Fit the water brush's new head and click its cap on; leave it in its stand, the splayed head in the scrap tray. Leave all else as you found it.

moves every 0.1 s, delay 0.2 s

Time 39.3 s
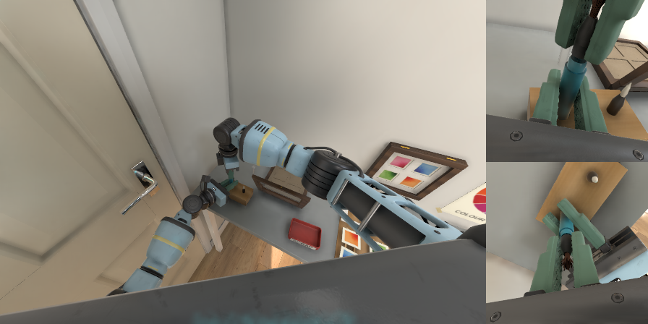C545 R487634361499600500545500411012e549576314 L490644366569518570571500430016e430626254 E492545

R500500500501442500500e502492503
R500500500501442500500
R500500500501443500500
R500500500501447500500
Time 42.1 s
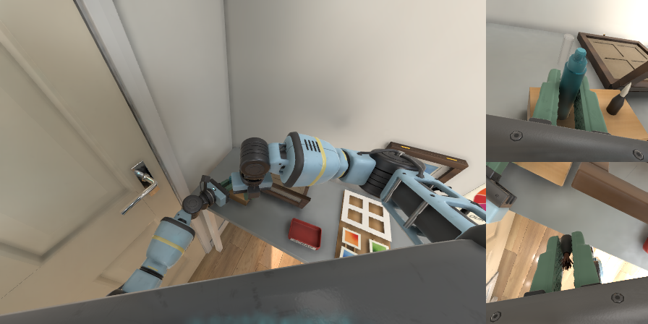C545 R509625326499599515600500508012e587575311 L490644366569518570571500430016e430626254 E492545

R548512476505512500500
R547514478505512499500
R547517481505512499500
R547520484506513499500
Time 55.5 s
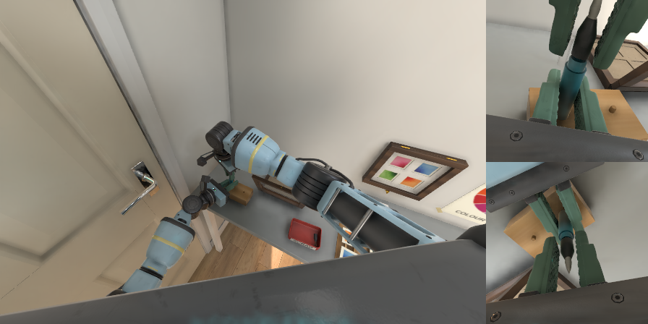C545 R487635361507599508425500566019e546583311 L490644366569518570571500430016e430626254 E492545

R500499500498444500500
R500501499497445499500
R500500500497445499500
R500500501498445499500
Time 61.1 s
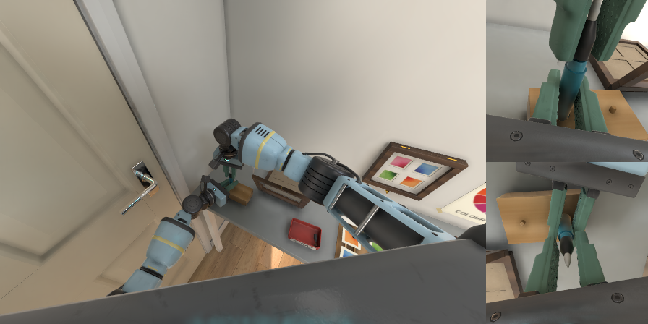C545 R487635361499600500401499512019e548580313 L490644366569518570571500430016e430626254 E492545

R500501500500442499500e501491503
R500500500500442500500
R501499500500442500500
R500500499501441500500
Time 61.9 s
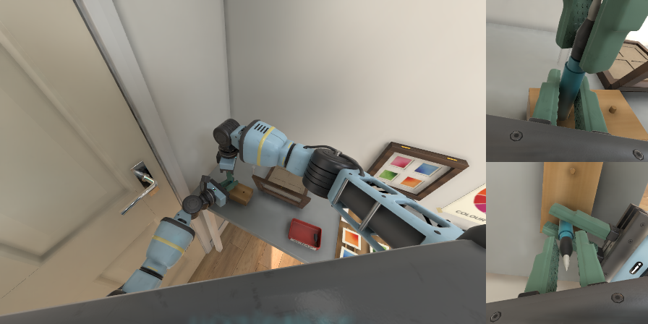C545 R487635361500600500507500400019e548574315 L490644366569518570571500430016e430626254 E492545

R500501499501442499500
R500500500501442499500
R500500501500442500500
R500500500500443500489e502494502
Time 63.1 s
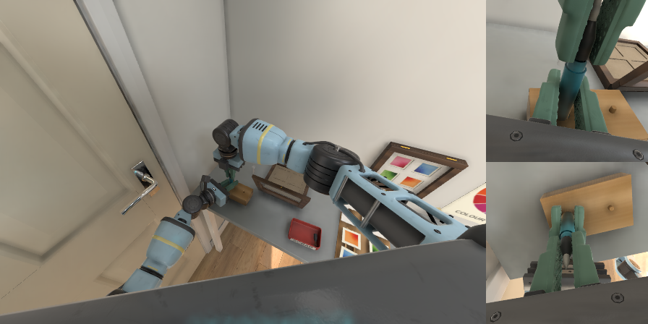C545 R487635361501600500572499430012e548573315 L490644366569518570571500430016e430626254 E492545

R500500500500558500500
R500500500500558500500e501503499
R500500499499558501500
R500500499499558501500
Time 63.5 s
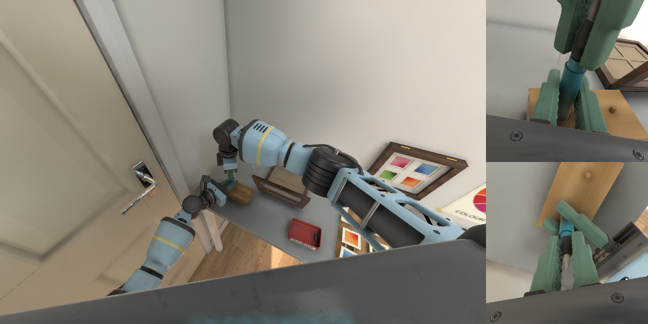C545 R487635361501600500492500400012e548575315 L490644366569518570571500430016e430626254 E492545

R500500499499558500500
R500500500498558500500
R500500500498558501500e499504498
R500500500499558501500
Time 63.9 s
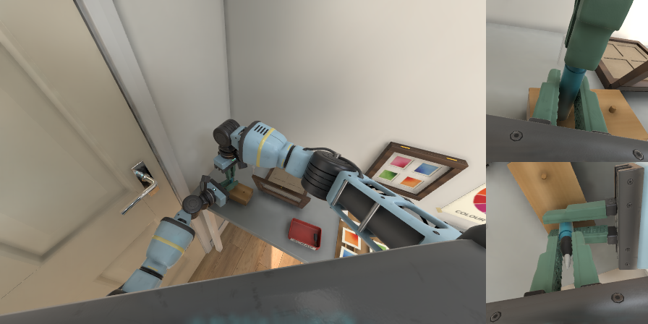C545 R487635361500600500418500442012e547578313 L490644366569518570571500430016e430626254 E492545

R500500500499558501500
R500500499499558501500
R500499500500558501500
R500499500500558501500e500505498
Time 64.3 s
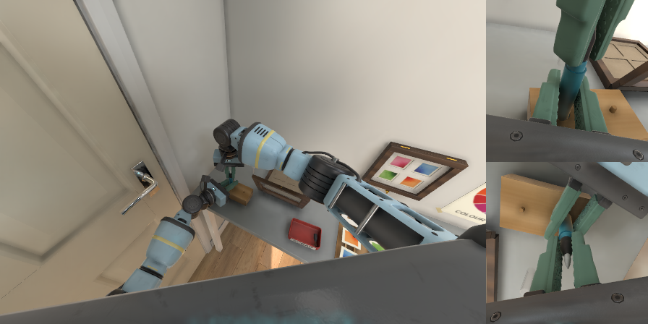C545 R487635361500600500403500526012e547581312 L490644366569518570571500430016e430626254 E492545

R500500500499558501500
R500500500499558501500
R500500500500558500500
R500499500500558500500
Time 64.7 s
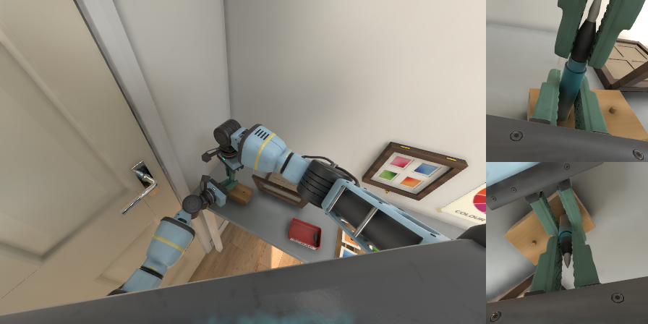C545 R487635361499600500459500591012e546584311 L490644366569518570571500430016e430626254 E492545

R500500500500541500500e498503498
R500500501500517500500
hold
hold
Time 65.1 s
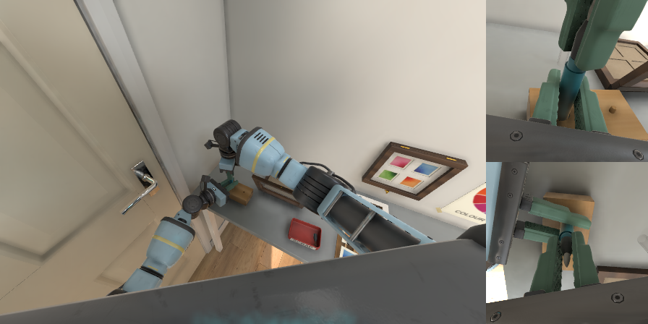C545 R487635361500600501526499597012e545586310 L490644366569518570571499430016e430626254 E492545

R500499500500488500510
R500499500500475500507
R500500500500461500500
R500501499500451500500
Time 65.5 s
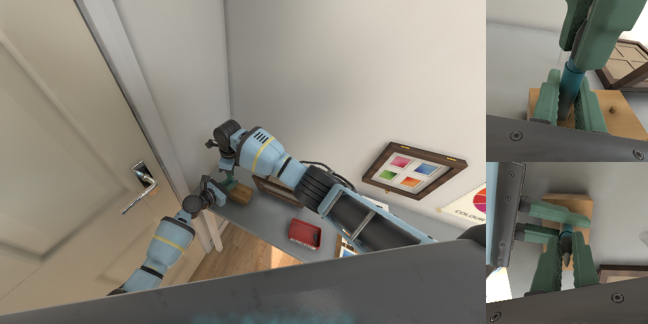C545 R487635361500600501515499599020e545585310 L490644366569518570571500430016e430626254 E492545

R500500499500447500500
R500500500501445500500e505492505
R500500500501445500500
R500500500500445500500
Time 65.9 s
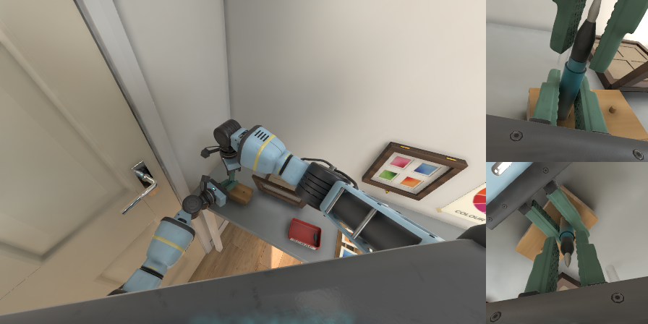C545 R487635361499600500445500583019e547582312 L490644366569518570571500430016e430626254 E492545

R499500500500445500500
R500500500501445500500
R500500500501445500500e503492504
R500500500501445500500
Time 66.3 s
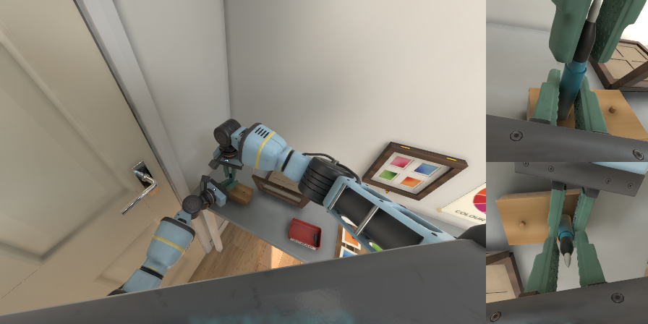C545 R487635361499600500401499515019e547580313 L490644366569518570571500430016e430626254 E492545

R501500500500446499500
R500500500500445499500
R499500500501445500500
R500500499501445500500
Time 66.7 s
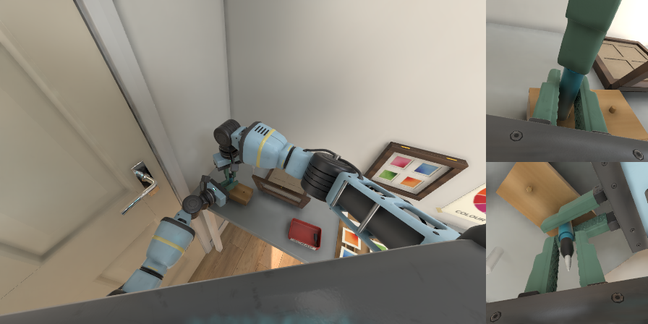C545 R487635361500600499422500437019e548577314 L490644366569518570571500430016e430626254 E492545

R501500500500445500500e501492503
R500500500500445500500
R500500500501445500500
R499500500501445500500
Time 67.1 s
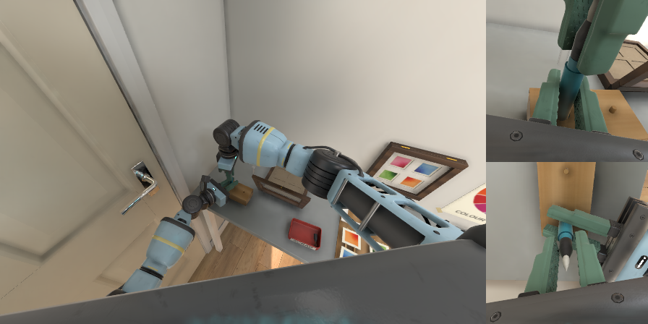C545 R487635361500600499494499400019e548574315 L490644366569518570571500430016e430626254 E492545

R500499500501445500500
R500500500500445500500
R500500500500446499500e500493502
R500500500501451500488
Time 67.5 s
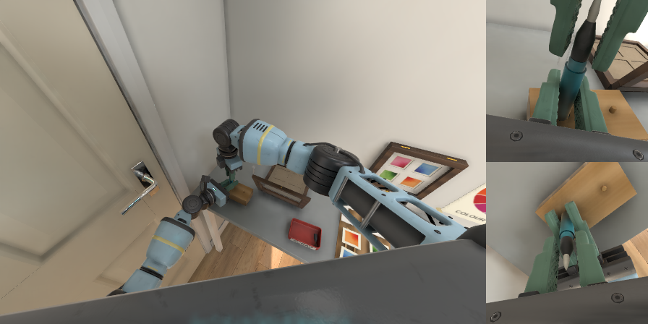C545 R487635361500600500570500429019e549573315 L490644366569518570571500430016e430626254 E492545

R500500500501479500500
R500500500500512500500
R500500500499536500500
R500500500499548500500
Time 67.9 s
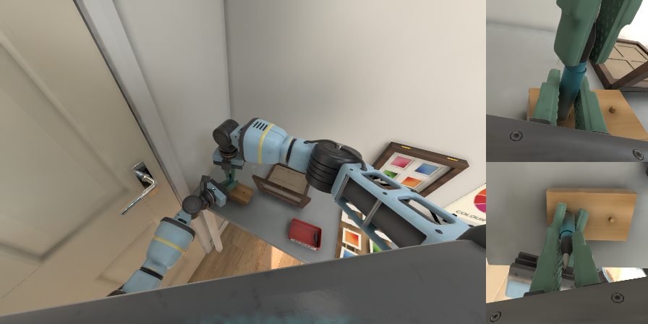C545 R487635361501600501595499468012e549572316 L490644366569518570571500430016e430626254 E492545

R500500500500553500500
R500500500500553501500e500502499
R500500500499553501500
R500500500499554500500
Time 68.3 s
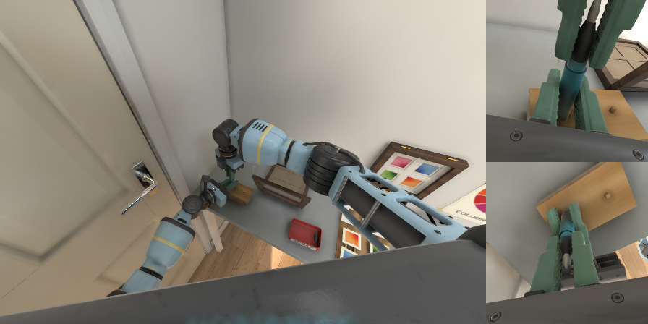C545 R487635361501600500551500414012e548574315 L490644366569518570571500430016e430626254 E492545

R500501499499554500500
R500500499499553500500
R501500500499553501500e501503499
R500500500499554501500
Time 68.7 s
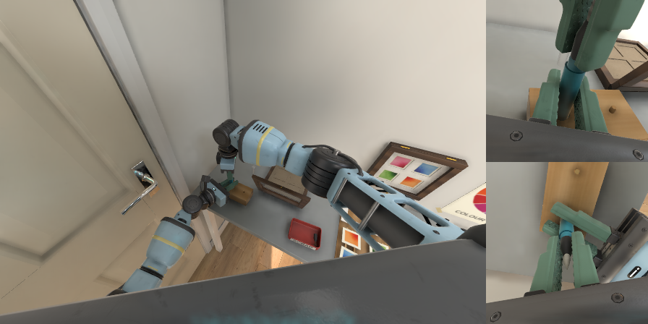C545 R487635361500600500473500404012e548576314 L490644366569518570571500430016e430626254 E492545

R500500499499554500500
R500500499498553500500
R500500499499553501500
R500500499499550501500e502504499
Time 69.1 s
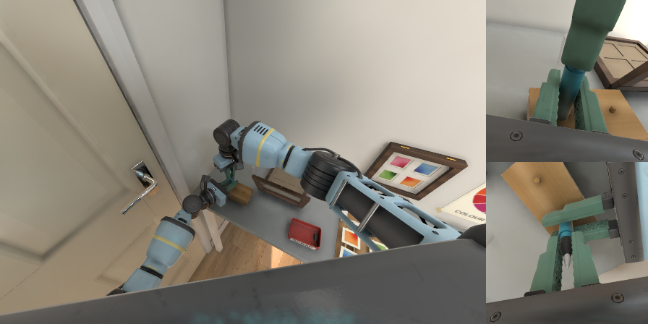C545 R487636361500600500411500454012e547578313 L490645366569518570571500430016e430626254 E492545

R500500499499531501500
R499500500499511501500
hold
hold
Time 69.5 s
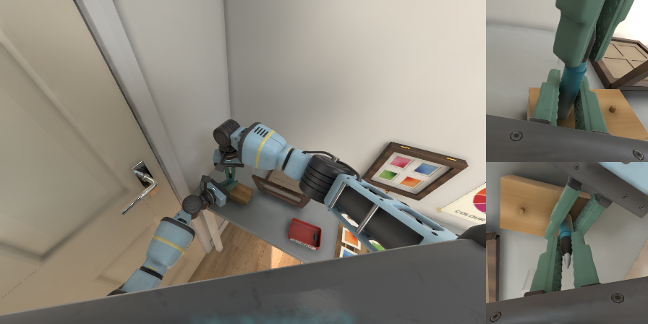C545 R487635361500600500400500509012e547579313 L490644366569518570571500430016e430626254 E492545

R500500499500511501500
R500500499500523501500
R500500500499527501500
R499500500499528501500
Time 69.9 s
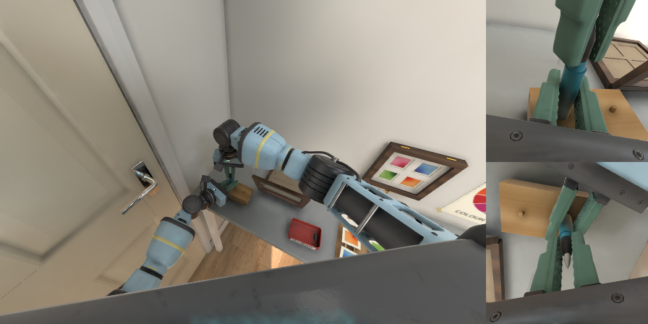C545 R487635361500600500402500521012e547580313 L490644366569518570571500430016e430626254 E492545

R500500500500528501500
R500500500500526501500
R500500500500520501500
R499500500500513501500
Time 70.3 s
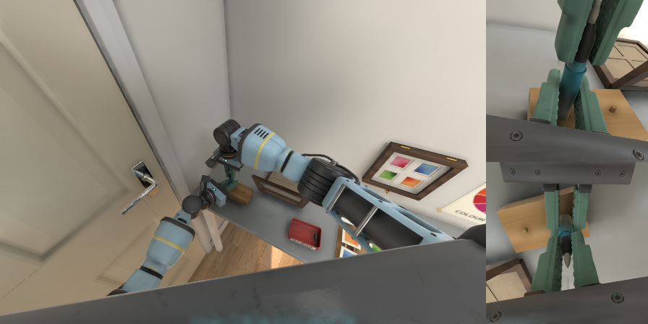C545 R487636361500600500419500559012e547582312 L490644366569518570571500429016e430626254 E492545

R500500500500496500500 L500500500500500500500
hold
hold
hold
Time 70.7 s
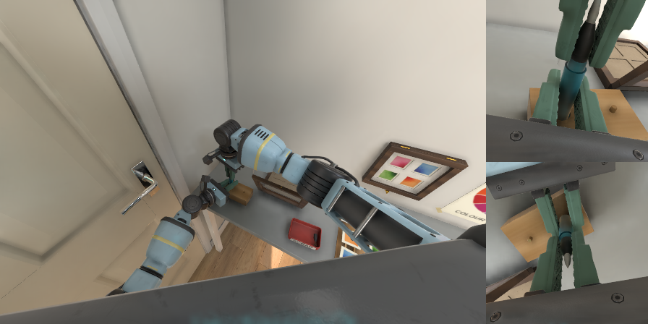C545 R487636361500600500425500566012e546582312 L490644366569518570571500430016e430626254 E492545

hold
R500500500500500500516
hold
hold
hold
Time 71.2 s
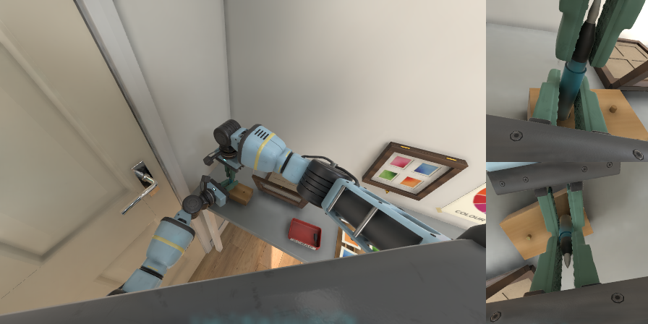C545 R487636361500600500424500565026e546582312 L490644366569518570571500430016e430626254 E492545

R500499500500497500506
R500496500500489500500
R500493500501478500500
R500489500501466500500
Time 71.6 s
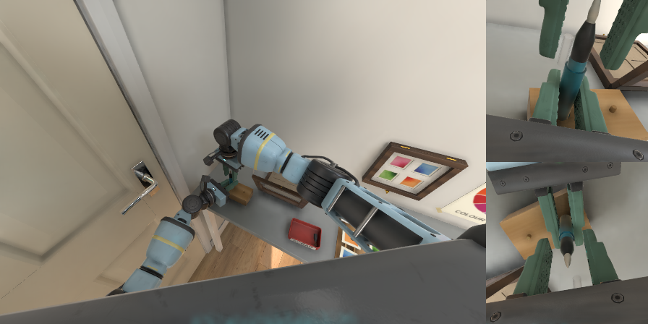C545 R487635361500600500422500562034e547582312 L490644366569518570571500429016e430626254 E492545

R500486500500457500500
R501484500500453499500
R501483500501452499500e504485506
R500484500501451500500e505485506
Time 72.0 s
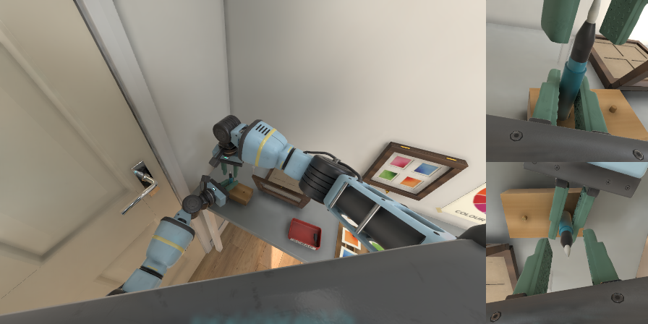C545 R487630361500600500401500512034e548578314 L490644366569518570571500429016e430626254 E492545

R500484500501451500500e503486505
R502486502501451498500e503488504
R506489505503451496500e505488504
R512496509506452495500
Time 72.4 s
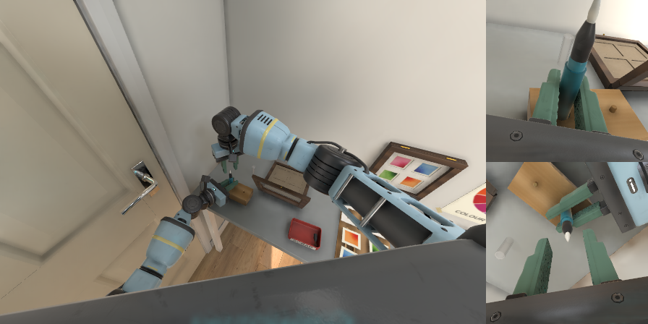C545 R487623361500600501418500442034e550571316 L490644366569518570571500429016e430626254 E492545

R515498514508452494500
R517501515509453492500
R516500515510453492500
R515500514510453493500
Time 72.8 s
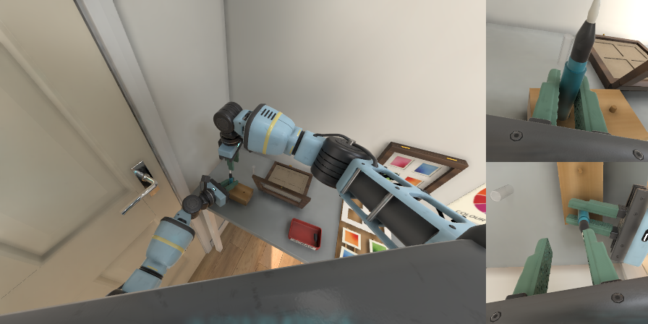C545 R493621366505599511478512403034e555568317 L490644366569518570571500429016e430626254 E492545

R515500514510452493500e527493501
R515500514510452493500e528492500
R514500514510453493500e528494499
R513501514509453492500
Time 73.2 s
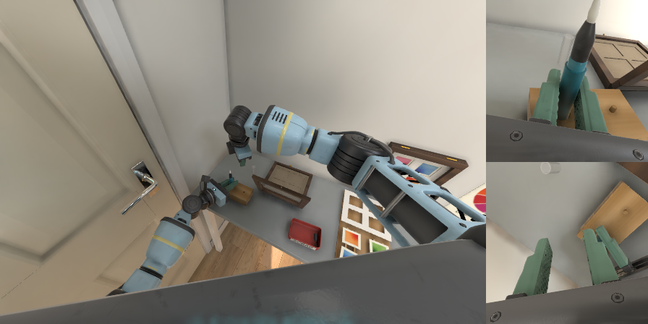C545 R500621372501596529549524416034e567566318 L490644366569518570571500429016e430626254 E492545

R513503514509453492500
R515509514509453491500
R516520513509454489500
R517532514509458487500
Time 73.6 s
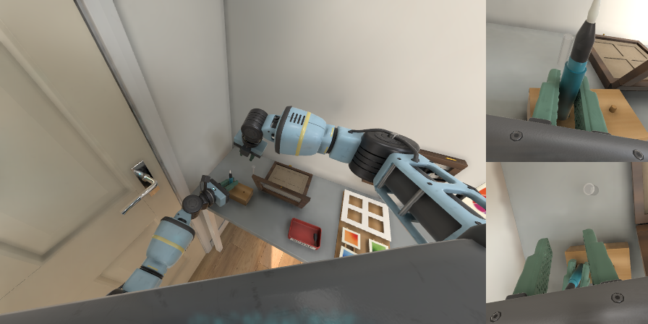C545 R506622378488592537593523473034e578565316 L490645366569518570571500429016e430626254 E492545

R516537513508464487500
R513532510505473490500
R509521507503483493500
R504510503502492497500
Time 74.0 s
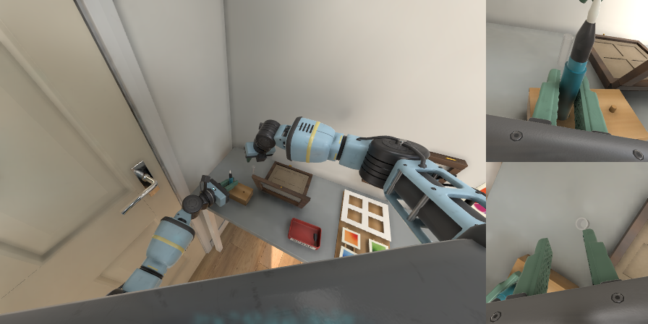C545 R513636384482591538595505532034e581570314 L490645366569518570571500429016e430626254 E492545

hold
hold
R499507502500500499497
R498516504
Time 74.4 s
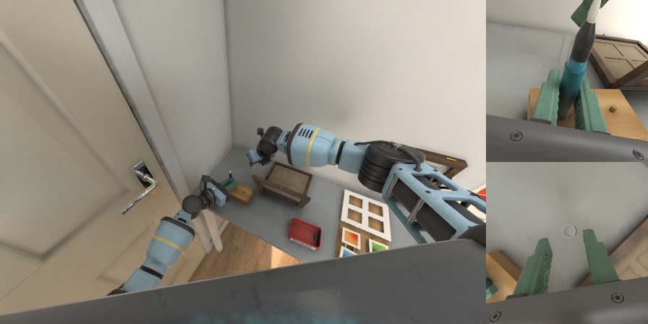C545 R515640385482591538590500543034e580571314 L490645366569518570571500429016e430626254 E492545

R497523505500500500497e489508501
R497524506
R498522506
R497518505
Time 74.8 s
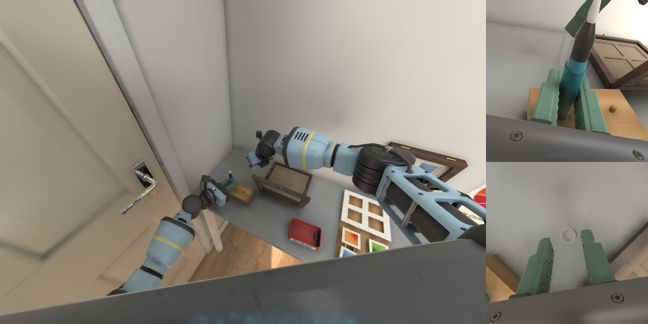C545 R514647386482591538590500543031e576574314 L490644366569518570571500429016e430626254 E492545

R497515505
R498513503
R499507502
hold
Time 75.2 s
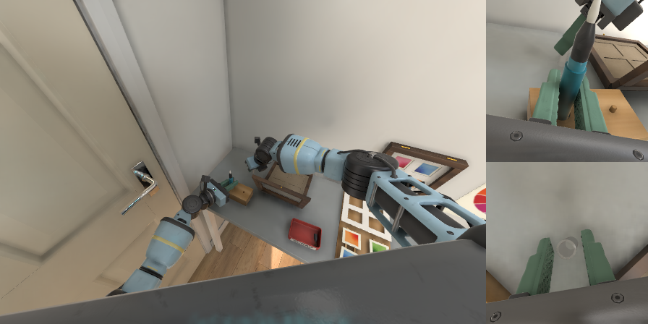C545 R513655389482591538590500543031e571578314 L490644366569518570571500429016e430626254 E492545

hold
R500500500500500500470
hold
hold
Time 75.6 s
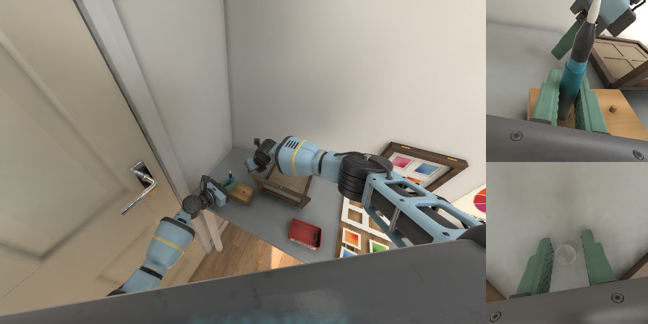C545 R513656389482591538590500543030e570579314 L490644366569518570571500429016e430626254 E492545

hold
hold
hold
R500490500
R500479500
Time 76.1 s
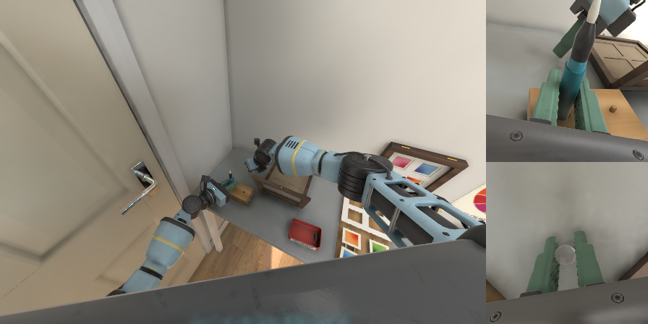C545 R513656389482591538590500543017e570579314 L490644366569518570571500429016e430626254 E492545

R501466500
R500457499
R500451500
R500451499e510473504
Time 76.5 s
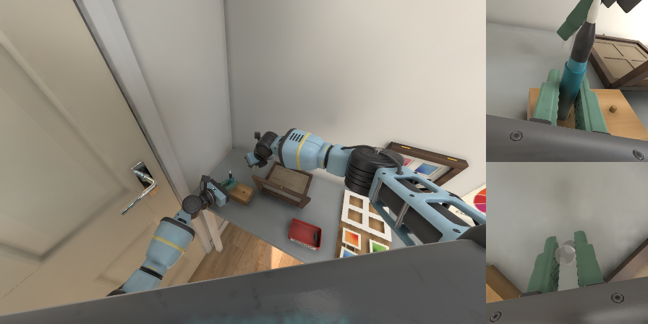C545 R513642389482591538590500543017e575572315 L490644366569518570571500429016e430626254 E492545

R499450499
R496452496500499500500
R486465485500497500500
R474477473500495500500
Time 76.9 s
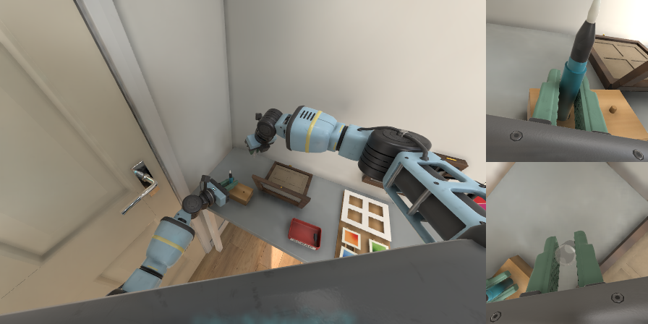C545 R512620388482591538590500543017e579561316 L490644366569518570571500429016e430626254 E492545

R467491467500494500500
R465500465500494500500
R465505464500494500500e487499503
R467504466500494500500
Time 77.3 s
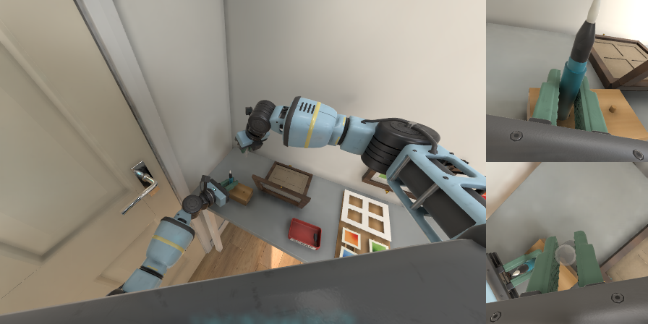C545 R499615375479590537586500550017e577559317 L490644366569518570571500429016e430626254 E492545

R474503473500494500500
R482503482499496500500
R491501491
hold
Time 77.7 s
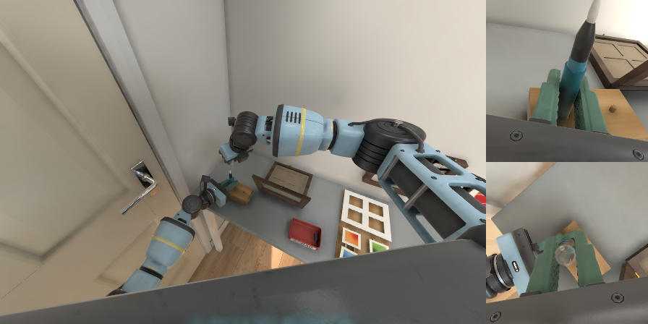C545 R487616364476591535582500557017e572559318 L490644366569518570571500429016e430626254 E492545

R500500500
hold
R500502500
R500509501
R500516501
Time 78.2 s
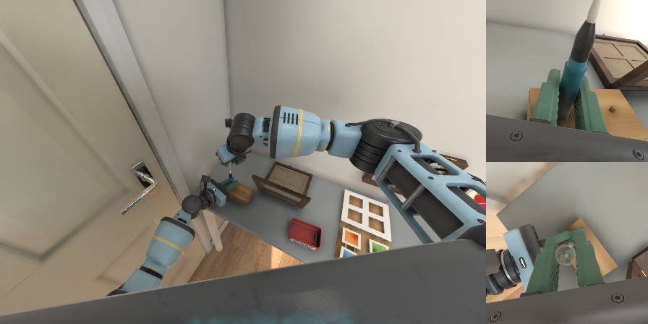C545 R486616363476591535582500557017e572559318 L490644366569518570571500429016e430626254 E492545

R500522501
R500523501
R499519500
R500514500
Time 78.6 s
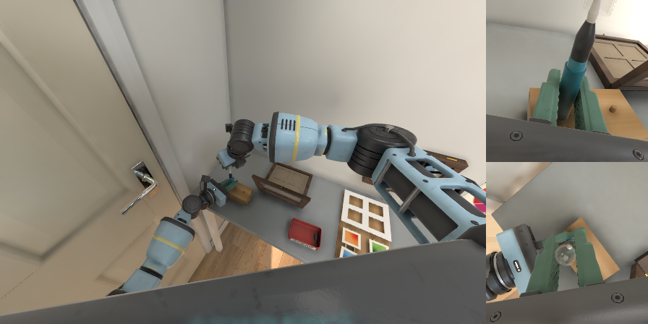C545 R486624363476591534582500557017e571564318 L490644366569518570571500429016e430626254 E492545

R500512500
R500511500
R500512500
R500512500
